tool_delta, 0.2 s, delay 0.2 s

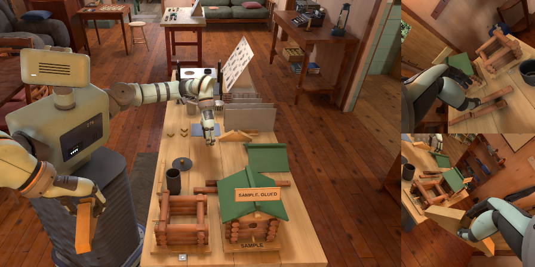R -234 455 366, 0 100 0, 97 0 26, 19, tips 13 23 104, 18 54 105, 4 54 105. L 23 606 817, 0 100 0, -26 0 96, 32, tips 12 -17 104, 18 -62 105, 3 -62 105. Base. Camera 836, 0 58 82, 100 0 0

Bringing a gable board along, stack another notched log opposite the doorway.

R498500501500500500486t501515496i500490497m500494498 L501498500500500500501t500500500i500500500m500501500 B502538453
